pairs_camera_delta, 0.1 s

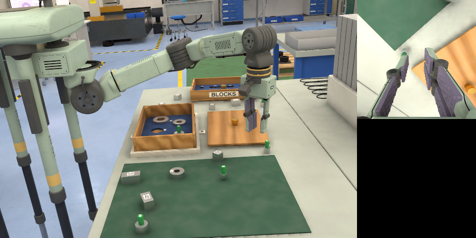R 228 18 1019, 7 92 38, -75 -21 63, 27. Base. Camera 1357, -8 -92 -38

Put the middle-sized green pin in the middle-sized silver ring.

position x=+24 y=+12 z=-7 rotation rx=-0.1 ry=+0.3 rz=-0.8 | base forward=+0 left=+0 turn_left=+0.0
